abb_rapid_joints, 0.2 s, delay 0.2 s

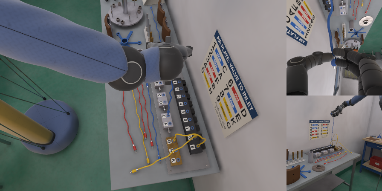R joints 46 140 -106 81 27 58 3, 66 -1079 552, 76 1 -65, -9 99 -9, 2, tips 0 -15 158, 15 5 160, -15 14 160. Torso joints 899. Base. Camera -386 -1089 1041, 46 11 -88, 20 -98 -1
MoveAbsJ [45.5,139.9,-105.8,81.1,26.5,58.2,3.0], vmax, fine, tool0;
g_MoveTo 1.6;
Set_thumb [0.0,-14.7,158.2];
Set_index [15.2,5.2,160.4];
Set_middle [-15.2,13.5,160.3];
Set_torso [898.6];
Set_base [0.0,0.0,0.0];

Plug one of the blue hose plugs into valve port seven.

MoveAbsJ [47.4,139.7,-108.4,75.2,21.6,78.3,10.3], vmax, fine, tool0;
g_MoveTo 0.0;
Set_thumb [0.0,-5.9,153.2];
Set_index [15.2,-2.8,155.4];
Set_middle [-15.2,5.7,156.2];
